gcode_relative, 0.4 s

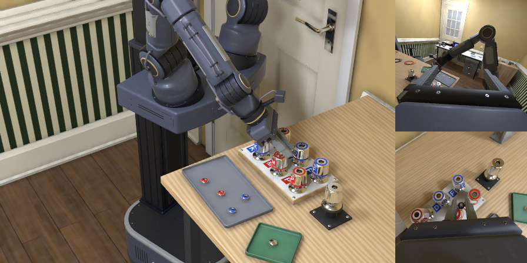R 543 -255 109, 55 34 -76, 53 -85 1, 19. L 307 33 390, 6 -100 -7, -99 -7 13, 110. Camera 1257 -1405 1145, -54 60 -59, 76 65 -2

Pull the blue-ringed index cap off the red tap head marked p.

T1 G91 G1 X-75.6 Y24.3 Z2.2 A0.0 B0.0 C0.0 S0.1
T2 G91 G1 X-0.3 Y0.1 Z0.1
